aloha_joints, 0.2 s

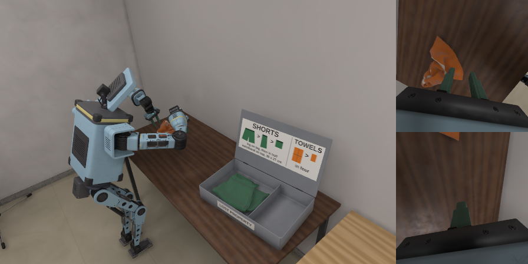R joints 99 34 -73 99 59 -92 -32, 582 -169 182, 35 -5 -94, 94 5 34, 0. L joints 125 25 -98 114 83 -80 4, 460 52 220, 25 -4 -97, -97 -7 -24, 34. Torso joints 427. Base. Camera -429 -1615 1267, 52 67 -53, 75 -65 -9
[2.189, 0.429, -1.712, 1.983, 1.457, -1.401, 0.066, 0.31, 1.730, 0.593, -1.280, 1.726, 1.034, -1.611, -0.560, 0.00, 0.427, 0.000, 0.000, 0.000]

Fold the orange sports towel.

[2.189, 0.428, -1.712, 1.982, 1.457, -1.402, 0.067, 0.31, 1.729, 0.595, -1.279, 1.727, 1.035, -1.610, -0.561, 0.00, 0.427, 0.001, 0.017, 0.000]
